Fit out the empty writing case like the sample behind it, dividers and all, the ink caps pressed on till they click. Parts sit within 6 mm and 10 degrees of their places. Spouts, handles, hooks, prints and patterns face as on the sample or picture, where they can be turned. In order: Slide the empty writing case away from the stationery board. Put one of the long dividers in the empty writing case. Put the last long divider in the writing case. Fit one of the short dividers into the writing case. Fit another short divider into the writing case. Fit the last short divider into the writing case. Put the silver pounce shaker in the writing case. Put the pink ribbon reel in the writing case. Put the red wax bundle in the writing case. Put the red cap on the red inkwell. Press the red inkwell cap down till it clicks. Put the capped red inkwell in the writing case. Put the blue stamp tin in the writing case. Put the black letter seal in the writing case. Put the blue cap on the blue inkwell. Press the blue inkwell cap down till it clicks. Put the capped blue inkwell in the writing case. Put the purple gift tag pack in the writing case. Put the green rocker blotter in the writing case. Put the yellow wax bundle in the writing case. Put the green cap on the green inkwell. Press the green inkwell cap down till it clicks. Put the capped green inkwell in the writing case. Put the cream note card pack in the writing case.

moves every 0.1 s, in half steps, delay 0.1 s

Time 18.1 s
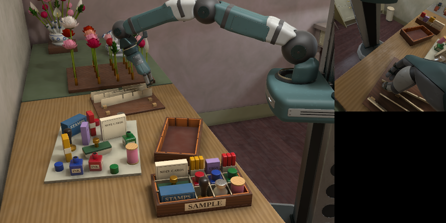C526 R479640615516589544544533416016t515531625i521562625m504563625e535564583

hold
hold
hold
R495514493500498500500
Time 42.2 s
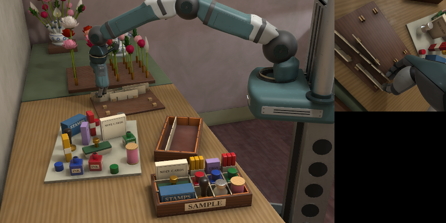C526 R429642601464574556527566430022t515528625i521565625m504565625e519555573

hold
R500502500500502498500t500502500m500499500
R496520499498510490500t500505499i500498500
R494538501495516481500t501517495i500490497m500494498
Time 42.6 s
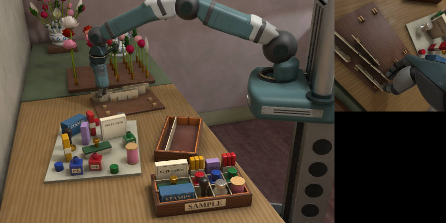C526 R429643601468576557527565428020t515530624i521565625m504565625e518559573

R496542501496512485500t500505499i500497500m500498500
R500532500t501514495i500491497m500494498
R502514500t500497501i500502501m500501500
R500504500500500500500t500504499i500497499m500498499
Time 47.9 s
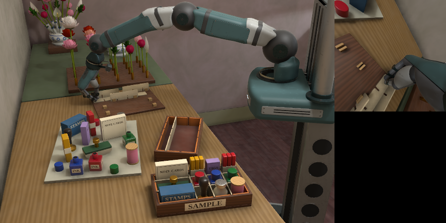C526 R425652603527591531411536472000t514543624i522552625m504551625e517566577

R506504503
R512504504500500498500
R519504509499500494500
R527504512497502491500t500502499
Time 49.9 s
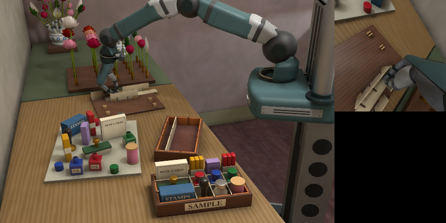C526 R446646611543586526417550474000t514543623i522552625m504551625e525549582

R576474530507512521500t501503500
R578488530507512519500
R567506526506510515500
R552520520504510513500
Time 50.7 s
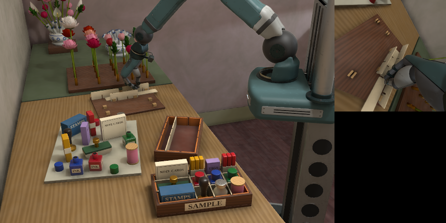C526 R466649619528592529406533488000t514543624i522553626m504551625e538533584

R500518500
R500516500
hold
hold
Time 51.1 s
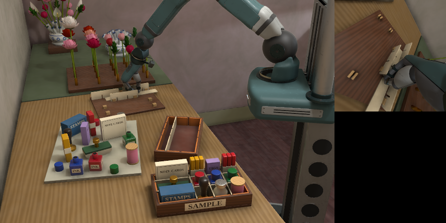C526 R466652619528592529406532488000t514543624i522551625m504551625e537534584

hold
R504506501t500502499
R508506503
R517506507502502500500
R531506511502502502500
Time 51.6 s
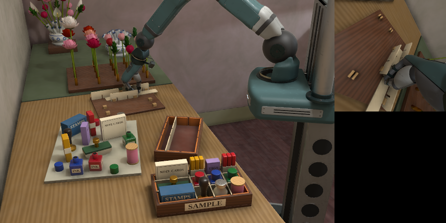C526 R467652619527592529406532488000t514542624i522551625m504551625e538533584

R540506514502502502500
R546508517504504503500
R550508518504504503500
R550508518504504503500
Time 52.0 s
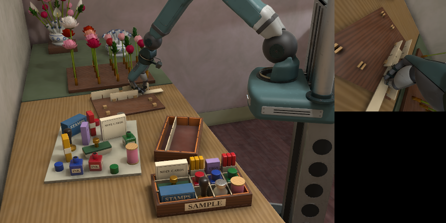C526 R475652622525592531405529491000t514543624i522552625m504551625e542529585

R544508519
R534508515502502500500
R523508511
hold
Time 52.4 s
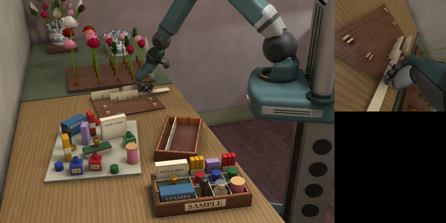C526 R481652624523592532404527493000t514543624i522553626m504551625e545527585

Rt500502499
hold
R507508505
R504502503t500503499
R500492500
R500470500
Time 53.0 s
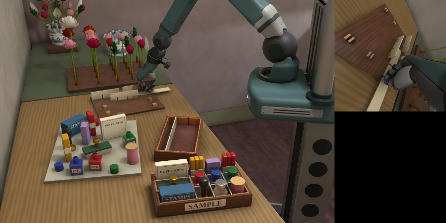C526 R481652624524592532404528493000t514543623i522552625m504551625e545527585

R500446502i499497500
R500438502
R500444500t500503500i499497499
R500466500
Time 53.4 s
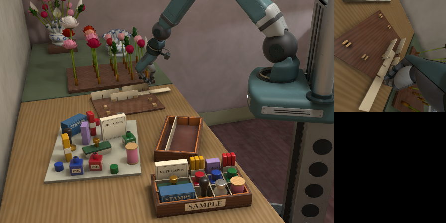C526 R481640624524592532404528493000t514543624i521552626m504551625e551521582

hold
hold
hold
Ri500498499
Rt500496500i500506501m500498499
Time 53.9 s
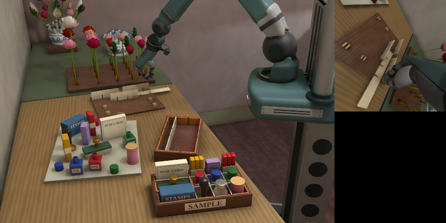C526 R481639624524592532404528493000t514543624i521552626m504551625e552521582

Rt499480503i500523503m501489484
Rt498465503i498536502m502487465
Rt498458500i496539499m502494456
Rt502466498i496531496m501503467
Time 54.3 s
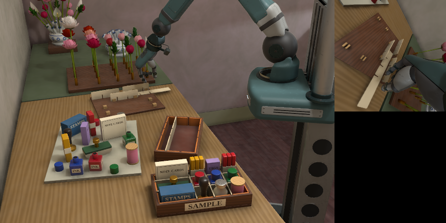C526 R481639624524592532404528493035t512513627i520587628m506538591e552521582

Rt502476496i496519495
Rt502486497
Rm500501498
Rt501497499i499504499
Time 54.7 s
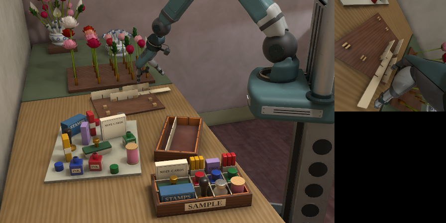C526 R481639624524592532404528493069t515489623i516602625m506543575e552521582

R500500500500504502500t500506501i499495500
R502502502495514505500t500512501i499488500
R503502505492526511500t500515501i500486501
R505504507492532515500t500513500i500488500
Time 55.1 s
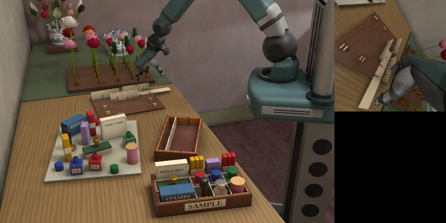C526 R481639624523594527403524502053t515499624i515592625m506544574e552521582

R507504505490532515500t500512500i500487500
R505504505490532515500t500513500i500489500
R505504507490532515500t500505500i500497500
R507504507490530515500t501508500i501494500m500500498
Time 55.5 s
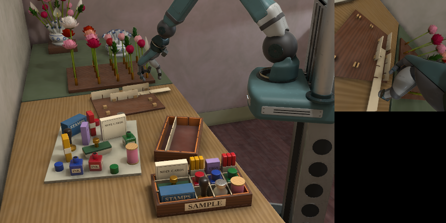C526 R482640625518597515404514525034t515513624i515579625m506544574e553520583

R507504505490530515500t500502500i500498500m499500500
R507504505489530517500t500503500m500500501
R507504507489530517500t500502500i500497500m500500501
R507504507489530517500t500501500i500501500
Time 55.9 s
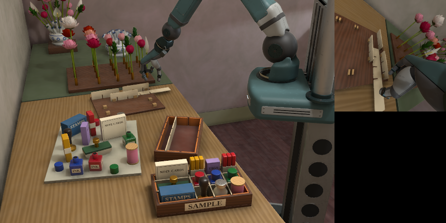C526 R483641626508600504411505545029t515516624i515576625m506544574e555519583

R507504505487530516500i500501500
R507506505487530516500
R507506505487530518500
R507506505487530518500
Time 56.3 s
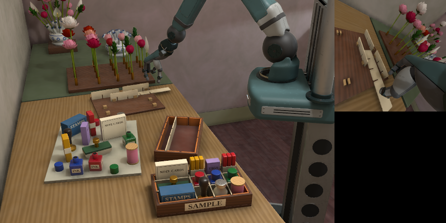C526 R484642626495600494423500564029t515517624i515577625m506544574e555519584

R507504505487528518500
R509506505487528518500
R509506505487528518500
R509506505487528518500
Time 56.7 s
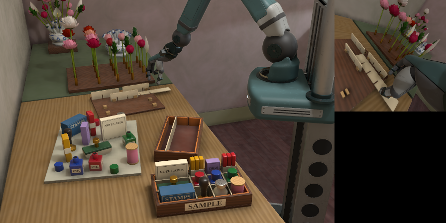C526 R485643627479597487439497579029t515517624i515577625m506544574e556520585

R507506505487528520500
R507508505487528520500
R508510503487526520500
R508514503487524518500
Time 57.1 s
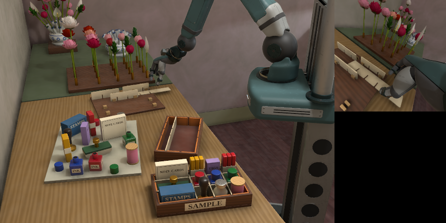C526 R486644628462591484456498590029t515517624i515577625m506544574e555521587

R506516503487522516500
R502512500492514511500
R500506500
hold
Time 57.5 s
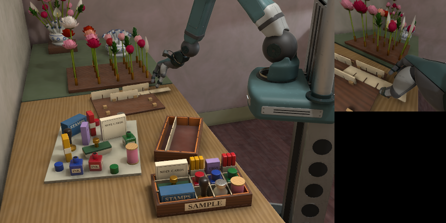C526 R486647628453587483466500594029t515517624i515577625m506544574e553523589

hold
R500514500
R500530500500500500500
R498536500
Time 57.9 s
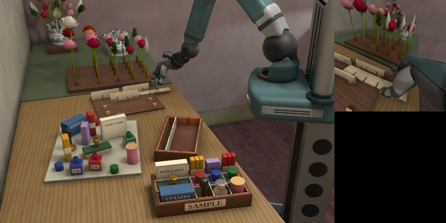C526 R486650628453587483466500594029t515517624i515577625m506544574e551525590

R500530500
R502524498
R502518498
R500510500
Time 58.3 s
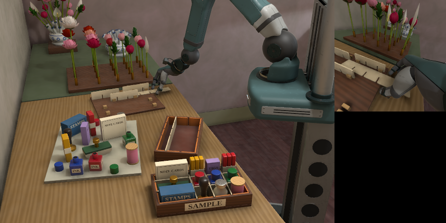C526 R486655628453587483466500594029t515517624i515577625m506544574e548529593

hold
hold
Rt500505500i500495500
hold
Ri500495500
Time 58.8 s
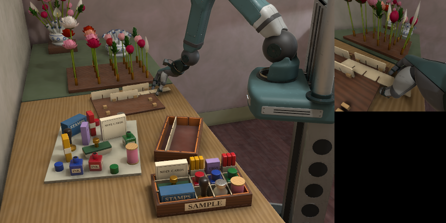C526 R486656628453587483466500594026t516518625i515575625m506544574e548529593

Rt500505500i500495500
R500500502t499505500i499495500
Ri499495500
Rt499500500i500497500
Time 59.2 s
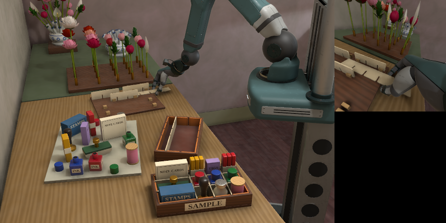C526 R486656628453587483466500594019t516523625i515570626m506543574e548529593

Rt500504499i501496499
Rt500508498i501492498m500500497
Rt500512497i501490497
Rt500508498i501494498m500500497
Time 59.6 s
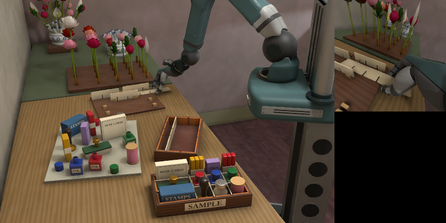C526 R486656628453587483466500594013t516526624i516565625m506544572e548529593

Rt500502500i500498500m500500497
Rt500501500m500500497
Rt500503500i500498500m500500497
Ri500497499m500500497
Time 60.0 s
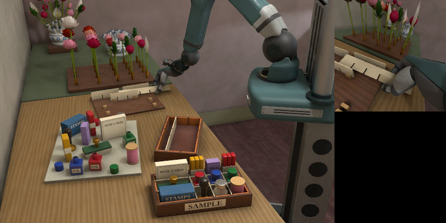C526 R486656628453587483466500594011t515528624i516563625m506544568e548529593

R500486500t500502500i500499500m500500497
R500458500t500502499i500499500m500501498
R496436487500498500500t500504499i500498500m500501498
R491428464500492500500
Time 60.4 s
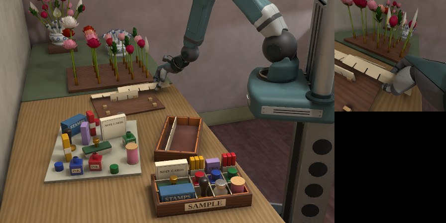C526 R486648627453587483466500594011t515528624i516563624m506545565e552523589

R483440437500486500500t500506499i500496499m500500498
R477460414500482500500
R472476401500478500500i501495499
R471484397500476500500t501506499
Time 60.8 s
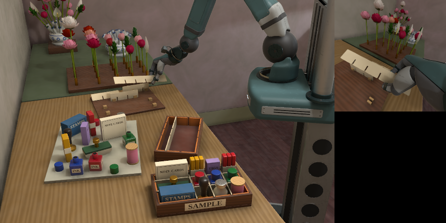C526 R482638611456587477454500589005t515532623i516560624m507545564e557516579

R469484394500476500500t501505499i501495499
R469484394498476500500t500505499i500495499m500501499
R475488411498480500500t499499502i499502502m500499511
R487494452t499498502i499503502
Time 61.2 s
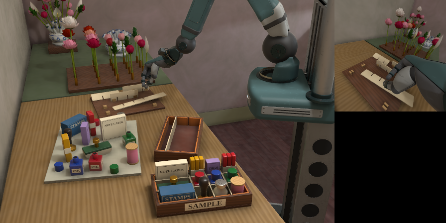C526 R476635590460587470440500580000t516537623i516555623m507544565e558514571

Rt499499502i499502502
Rt500504501i500497501
R500500500t500505500
Rt500506500i501494500
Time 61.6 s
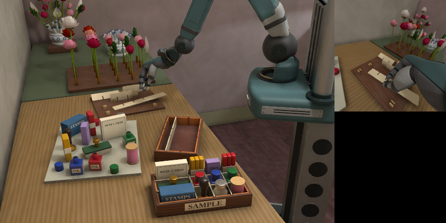C526 R476635588460587469439500579000t515538625i516556626m507543574e558514570

Rt500502499 B500500497
Rt500506498i501493498m500500499 B500500490
Rt501510497i502489496m500500497 B500500481
Rt501511497i502490496 B500500471
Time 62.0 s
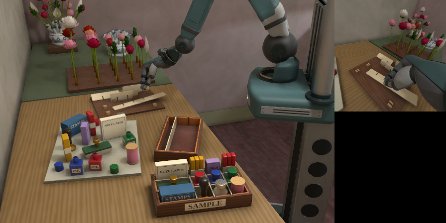C526 R477635592460586470441500581000t515541624i517552625m507543573e558514571

R500500502t500505499i500497499m500500497 B500500463
Rt500504499i500497499m500500497 B500500455
R502500502t500503499m500500497 B500500448
Rm500500497 B500500441
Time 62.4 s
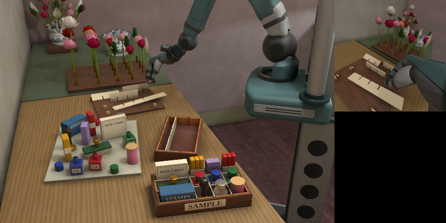C526 R483635609456587476452500588000t515541624i516553626m507544569e561514578

Ri501496499 B499500435
Ri501497499 B499500429
B499500424
R500500502500500500500m500500501 B499500421
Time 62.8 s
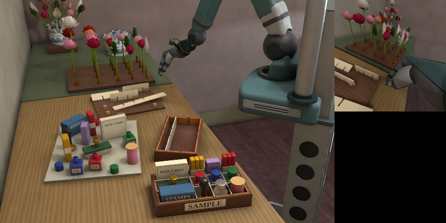C526 R498635635452587486472500596000t515541624i517553626m507544567e567514588

B499500419
B499500418
B499500417
B499500418
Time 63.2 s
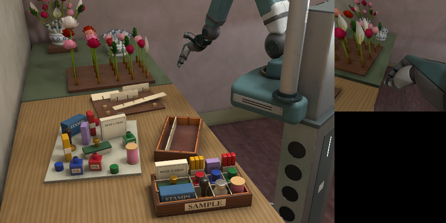C526 R520635660450587498496500600000t515542624i517553626m507544568e576514598

B500500419
B499500422
B499500426
B499500430
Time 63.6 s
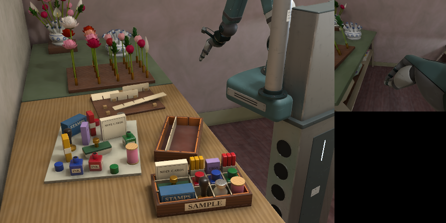C526 R548635678451587509519500598000t515542624i517553626m507544568e587514605

Rt500502499 B499499436
B499499442
B499499449
B500499456
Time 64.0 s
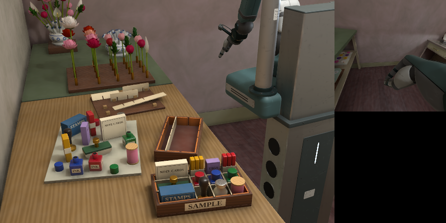C526 R571635687453587518536500593000t515541624i517553626m507544568e597514608

R500500500 B500499465
B499499474
R498500498 B499499483
B499499491
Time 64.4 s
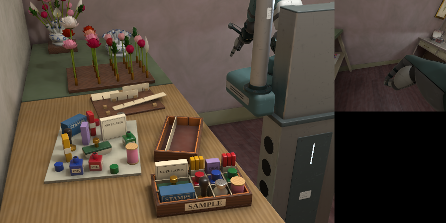C526 R582635690455587522544500590000t515541624i517553626m507544568e601514609

hold
hold
B500500500
B496500500
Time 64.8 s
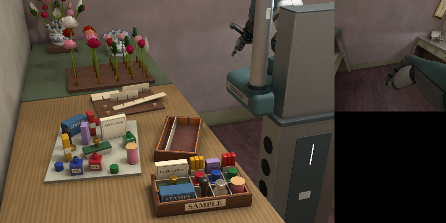C526 R582635690455587522544500590000t515541624i517553626m507544568e602514609

B488500500
B476500499
B465500494
B455501492
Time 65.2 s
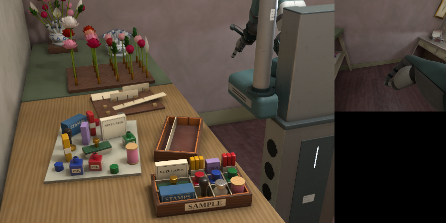C526 R583635681455587521543500590000t515541624i517553626m507544568e603514600

B447501492
B440501494
B436502495
B434502496
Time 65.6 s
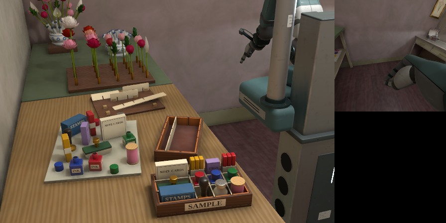C526 R590635657455587522544500590000t515541624i517553626m507544568e610514576

B434502498
B436502500
B439502500
B446502502
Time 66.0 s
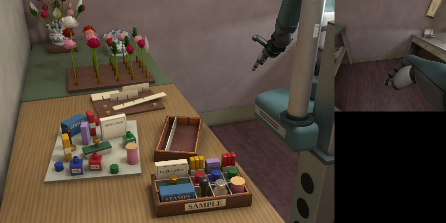C526 R598635630455586522544500590000t515541624i517553626m507544568e618514549

B454501503
B463501504
B473501503
B484501502
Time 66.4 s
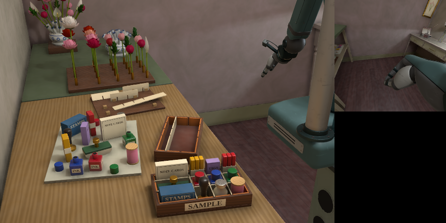C526 R602635613455586522544500590000t515541624i517553626m507544568e622514533

B494501504
Rt500503499 B500501508
B501501516
B500501525
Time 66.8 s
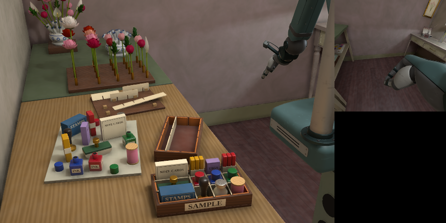C526 R599635612454587521542500591000t515541624i517553626m507544568e621514531

R498498498 B500501535
B500501543
B500501551
R498500500500500500500 B500501558
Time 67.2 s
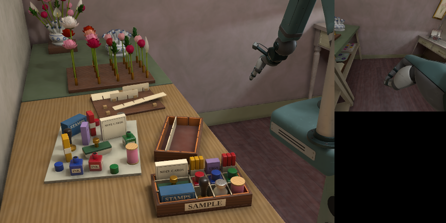C526 R582635607452586515530500595000t515541624i517553626m507544568e614514529

B500501565
B500501570
B500501575
B500501578
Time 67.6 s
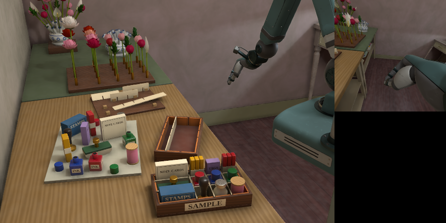C526 R556635594450586504509501600000t515541624i517553626m507544568e603514525

B500501581
B499501582
B499501582
B499501581
